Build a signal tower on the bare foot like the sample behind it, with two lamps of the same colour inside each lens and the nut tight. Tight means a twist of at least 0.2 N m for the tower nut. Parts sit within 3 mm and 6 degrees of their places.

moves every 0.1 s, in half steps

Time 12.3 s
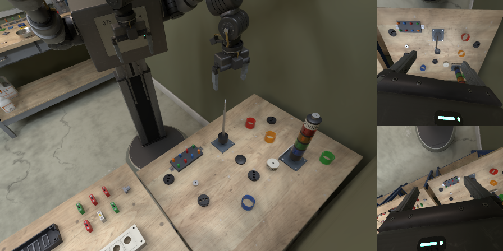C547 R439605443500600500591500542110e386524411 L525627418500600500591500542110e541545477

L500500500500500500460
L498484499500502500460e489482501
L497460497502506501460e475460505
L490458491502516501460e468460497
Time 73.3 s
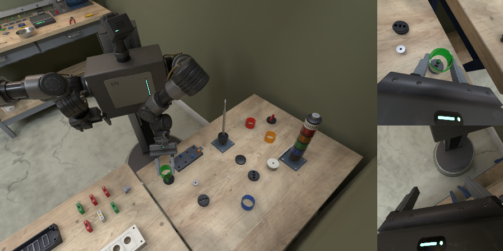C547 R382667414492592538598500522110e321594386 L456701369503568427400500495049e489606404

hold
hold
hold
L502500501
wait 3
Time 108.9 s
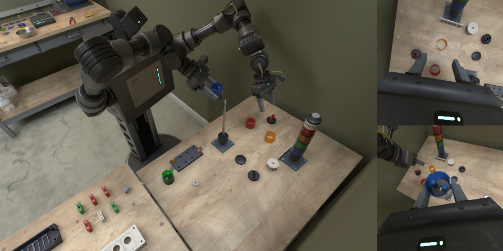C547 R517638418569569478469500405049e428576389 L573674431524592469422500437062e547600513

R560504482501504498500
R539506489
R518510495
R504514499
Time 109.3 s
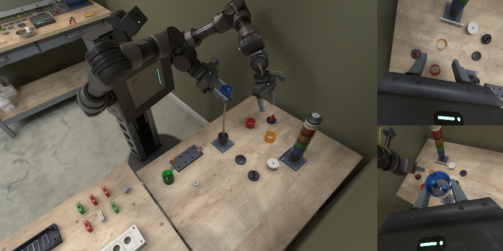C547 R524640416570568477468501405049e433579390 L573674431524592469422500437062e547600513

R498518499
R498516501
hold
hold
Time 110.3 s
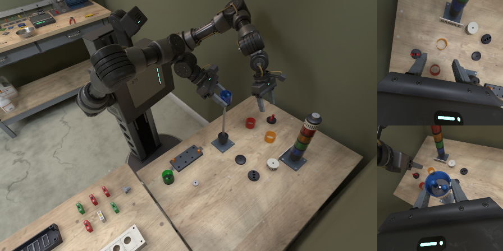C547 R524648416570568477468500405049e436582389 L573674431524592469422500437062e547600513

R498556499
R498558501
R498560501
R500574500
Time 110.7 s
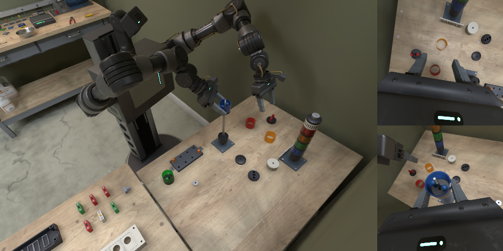C547 R524659416570568477468501405049e440587388 L573674431524592469422500437062e547600513

R500586500
R500600500
R500604500e544556500
R500606500
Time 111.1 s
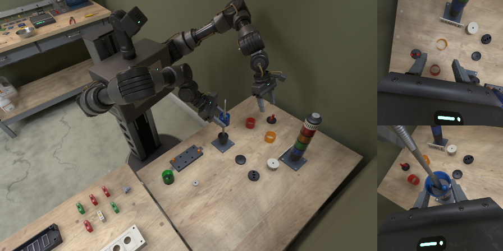C547 R524679416570568477468500405049e448597387 L573674431524592469422500437062e547600513

R498604501
R498592501
R498578499
R500556500
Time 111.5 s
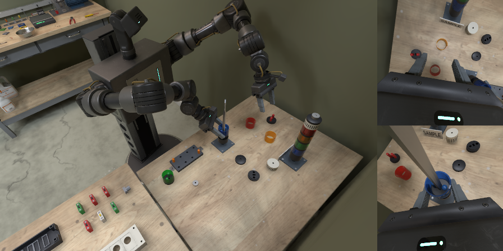C547 R524697416570568477468500405049e456610387 L573674431524592469422500437062e547600513

R499534502500502500500
R500514500
hold
hold
hold
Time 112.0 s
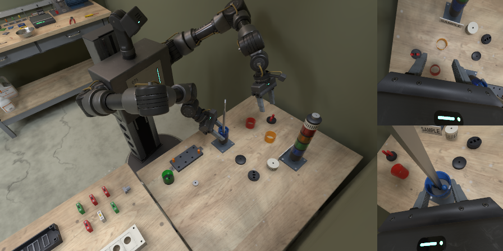C547 R524699416570568476467500405049e458614387 L573674431524592469422500437062e547600513

R498502499502500501513
hold
hold
R500500500
hold
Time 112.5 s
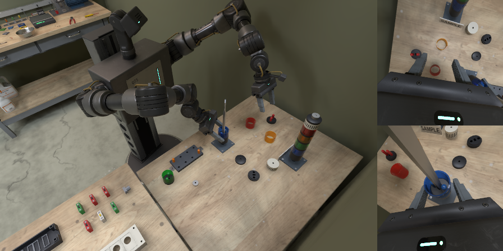C547 R524700416569568477467501405062e458614387 L573674431524592469422500437062e547600513

hold
R477496508
R452492515e499474518
R430488519e496462526
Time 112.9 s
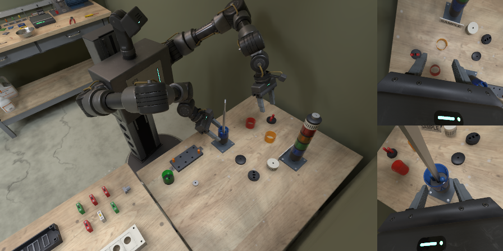C547 R518699418570568477467501405062e457612388 L573674431524592469422500437062e547600513

R425484507
R443478466
R471472423
R490472393499500502500
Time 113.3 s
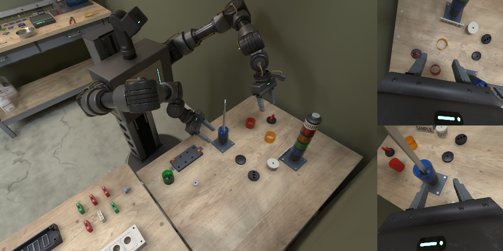C547 R509694409569568476467501405062e452606384 L573674431524592469422500437062e547600513

R496472386
R501468385
R499468389e397514403
R500468387e399514418
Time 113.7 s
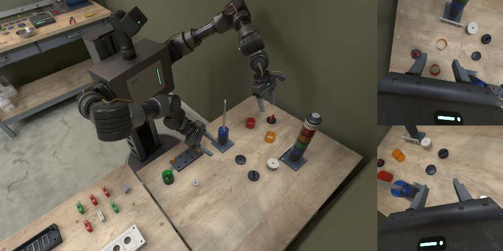C547 R508689387569569477468500405062e432609361 L573674431524592469422500437062e547600513

R498470387e402514431
R500470387
R500468387
R499468389
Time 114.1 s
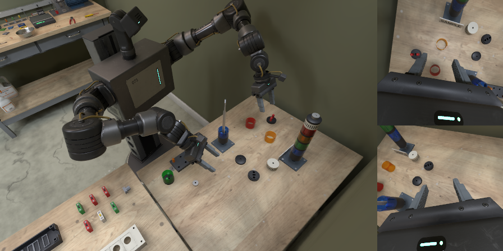C547 R508683365569569477468500405062e414612349 L573674431524592469422500437062e547600513

R498468387498500499500
R499470389
R499470389e453506484
R499470391e462504489
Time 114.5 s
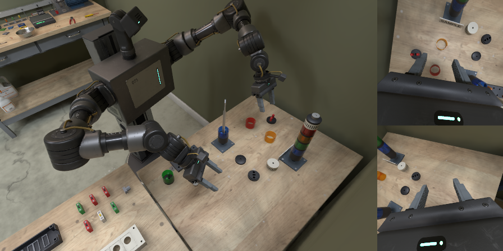C547 R508677343569569477468500405062e402615344 L573674431524592469422500437062e547600513

R500470396e471504491
R500474410e481504494
R499482433
R499488462
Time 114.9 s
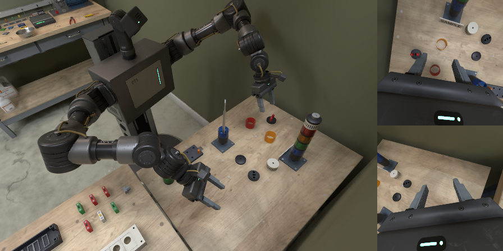C547 R508672326569569477468500405062e398615343 L573674431524592469422500437062e547600513

hold
hold
hold
hold
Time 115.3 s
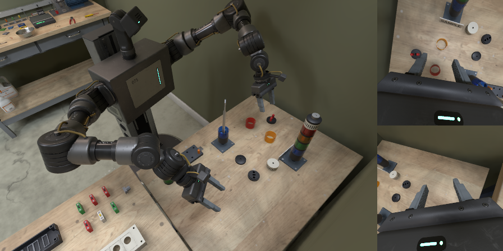C547 R507672326569569476468500405062e398615343 L573674431524592469422500437062e547600513

L470498502500502500504
L439496503498504499500
L407494506498506499500
L389494509499506498500
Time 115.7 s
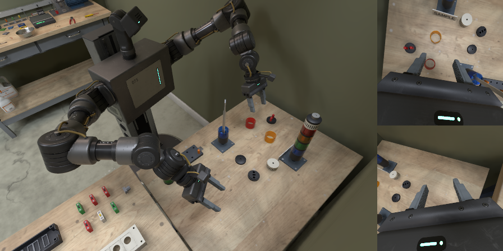C547 R508672326569569476468500405062e398615343 L560673432524592468420500440066e546598514

L381494508499506498500
L379494506498506499500e476468491
L377494507498508499500e472464483
L377492507498508499500e468462476
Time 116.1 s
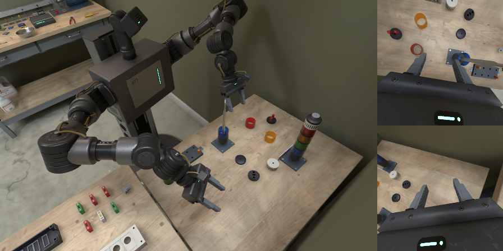C547 R508672326569569476468500405062e398615343 L536672433524591465418500443066e542592513

L377494505498508499500e465464464
L377498501498508499500e457464454
L377500493496512499500e449464445
L377502486496514499500
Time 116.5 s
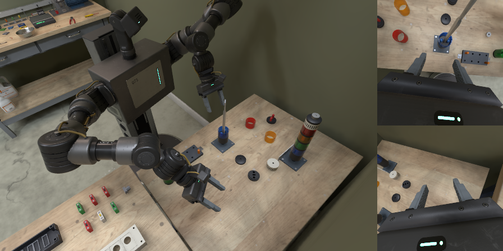C547 R508672326569569476468500405062e398615343 L512672433523589461414500449066e533585504

L379506479494518498500
L382512469494520498500
L385518458492524498500
L389524446490526497500e431498409
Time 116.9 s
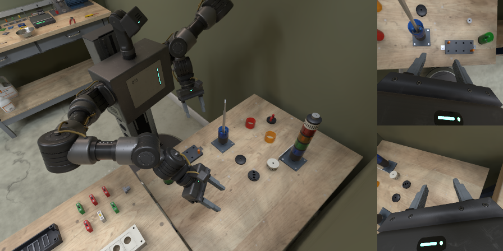C547 R508672326569569476468500405062e398615343 L489674427519587455408500462066e521581489

L397528434488530497500
L406532424487532496500
L417538415487536496500
L427542407484538497500
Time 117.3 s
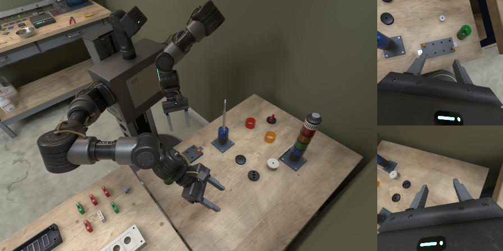C547 R507672326569568476468500405062e398615343 L471681411510583444401500483066e511586471

L440544401484538499500e505576435
L451546398484538499500e518584445
L461546392484540499500e530596455
L467548392483540501500e540606464
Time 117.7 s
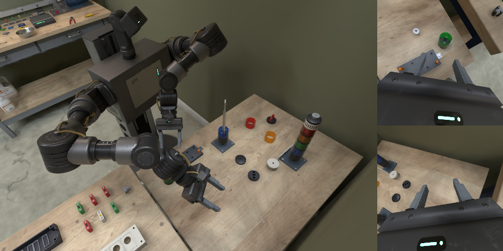C547 R507672326569568476468500405062e398615343 L461690391494576436400500510066e512602459

L476550391482540503500e542610471
L483548397482536503500
L487540411484532504500
L491530433489524503500
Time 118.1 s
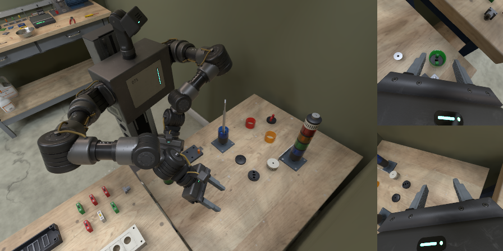C547 R508672326569569476468500405062e398615343 L456699372477570432405500532066e518622454

L499516462493514502500
hold
hold
hold
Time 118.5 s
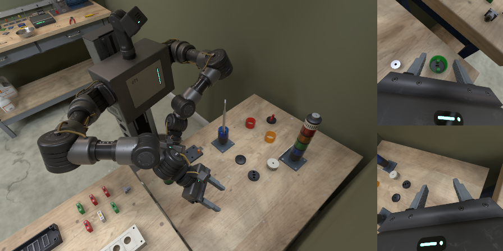C547 R508672326569568476468500405062e398615343 L456700369473568432407500536066e519627453

hold
L500520500500502500500
L498538499
L498550499500504500500
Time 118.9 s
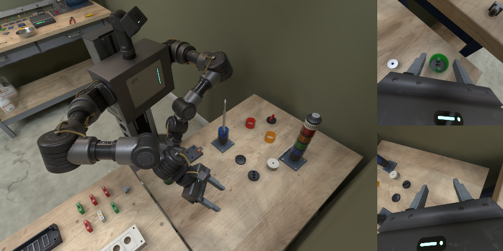C547 R507672326569569476468500405062e398615343 L456705369473568432407500537066e519629452

L500552500
L500548500
L499540502
L500522500
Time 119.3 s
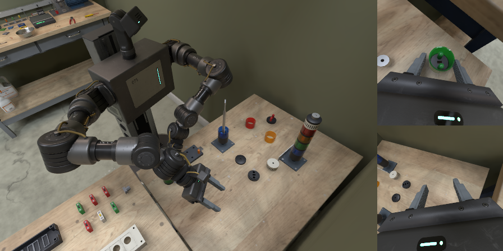C547 R508672326569569476468500405062e398615343 L456714369472568432408500538066e520637451

hold
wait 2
L501500502500500500478
hold
hold
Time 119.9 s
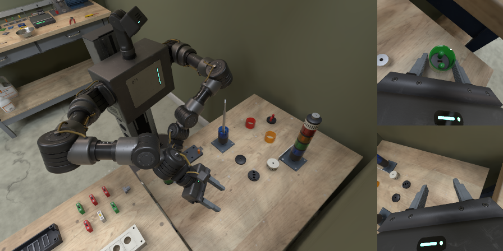C547 R507672326569569476468500405062e398615343 L456714369472568432408500538052e520638451

hold
hold
hold
L500500500500500500493
L500500500500500500504
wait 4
L500472500e496472501
L502444501
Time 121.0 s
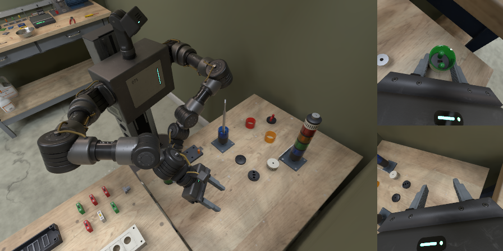C547 R508672326569569476468500405062e398615343 L456713369472568432408500538049e520637451

L510416503500502500500
L521406508500506500500
L538400511500508500500
L550398513500510500500
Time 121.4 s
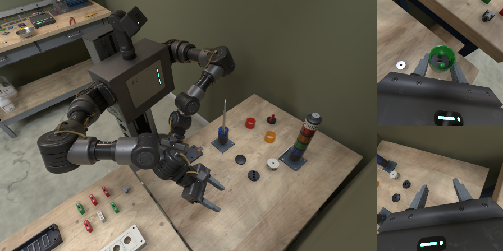C547 R507672326569568476468500405062e398615343 L460695370470568433409500541049e523623457

L558398517500514500500e537432559
L561398518500516500500
L565400519500514500500
L565400519500514500500
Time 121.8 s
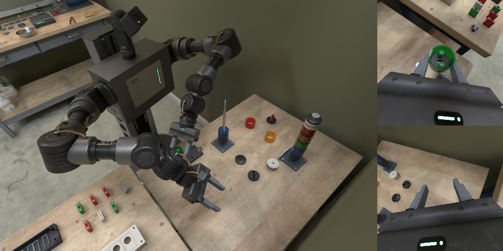C547 R507672326569568476468500405062e398615343 L472675374464568436413500549049e530611469

L567400520500516500500
L566404524500516500500
L571408529500516500500
L573414536500518500500
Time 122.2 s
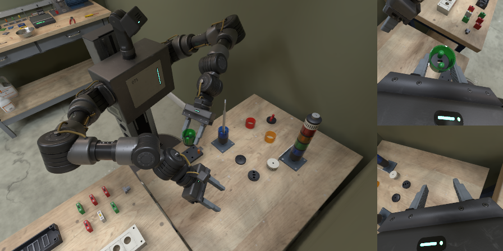C547 R507672326569568476468500405062e398615343 L485656378457568440419500558049e535603481

L579420542500520500500
L583428550502522501500
L583438558502522501500
L585448565500524500500
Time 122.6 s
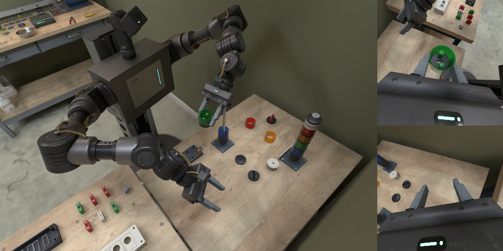C547 R508672326569568476468500405062e398615343 L501642388449568447428500569049e539598492

L587460572500524500500
L589472579500526500500
L586484582500526500500
R500500500 L585494586501526498500
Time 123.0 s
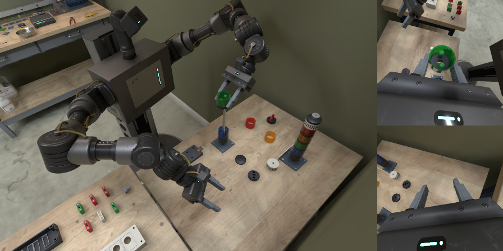C547 R508672326569568476468500405062e398615343 L519635403441568456441500580049e542596502

L581506587502526499500
L578512588502524499500
L566516574502520501500
L546516555500516500500
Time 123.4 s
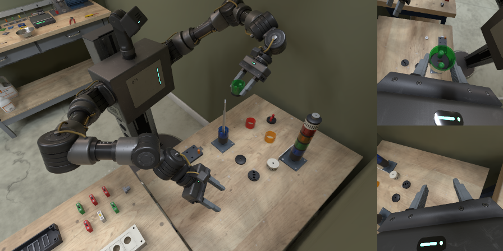C547 R508672326569568476468500405062e398615343 L534636419435568466454500589049e542595509

L524512530
hold
hold
hold
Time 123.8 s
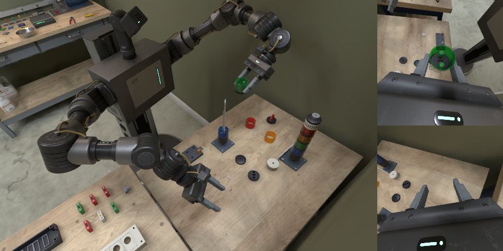C547 R508672326569569476468500405062e398615343 L537638423434568469458500591049e543594510

hold
L481502492
L461502484500496500500
L441502474500494500500
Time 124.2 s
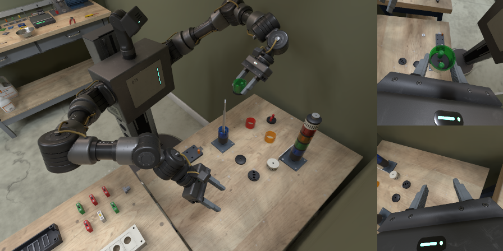C547 R508672326569569476468500405062e398615343 L533638422434568468457500590049e543595510

L434500470500494500500
L439502474500494500500
L452506479
L474510488
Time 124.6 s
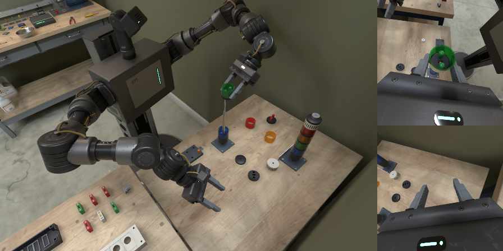C547 R507672326569569476468500405062e398615343 L522639416436568466453500588049e543596510

L491512495
L500516500
L499516502
L499512502
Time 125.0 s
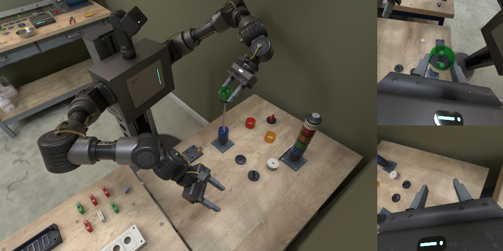C547 R508672326569569476468500405062e398615343 L521642416435568466453500588049e544597509

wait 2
L500500500
hold
L500510500
L500530500
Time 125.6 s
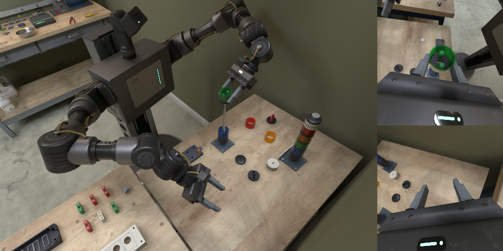C547 R508672326569569476468500405062e398615343 L521643416435568466453500588049e545598509

L500548500
L500556500
L499558502
L499558502
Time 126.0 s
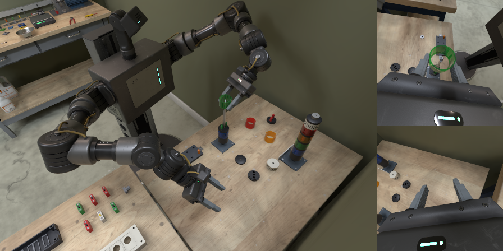C547 R508672326569569476468500405062e398615343 L521653416435568466453500589049e547602509

L499566502500498500500
L500582500e513532491
L500594500
L500600500
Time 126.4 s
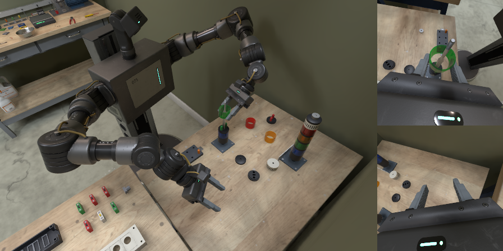C547 R508672326569569476468500405062e398615343 L521669416435568466453500588049e550609508

L499598502
L501588502
L499566502
L500544500
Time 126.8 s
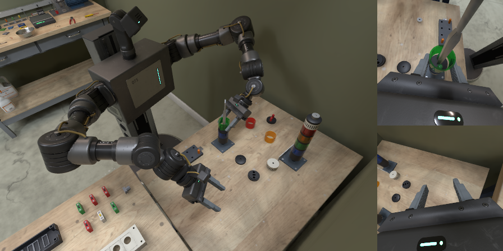C547 R508672326569569476468500405062e398615343 L521686416435568465453500588049e553618505

L500522500
L499518502
hold
hold
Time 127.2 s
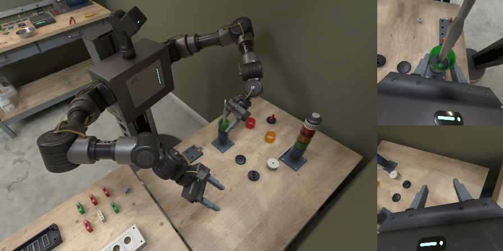C547 R507672326569568476468500405062e398615343 L521687416436567464453503588049e554619506

hold
L500508500506500500510
L500500500
L500498500
hold
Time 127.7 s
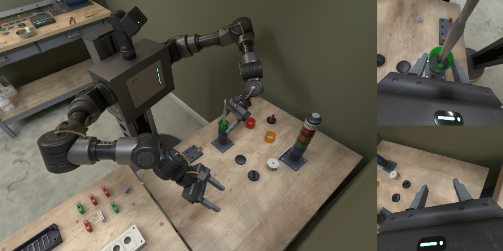C547 R508672326569569476468500405062e398615343 L521687416436568465453501588059e553618506

hold
L499498502502500501490
hold
L500500500
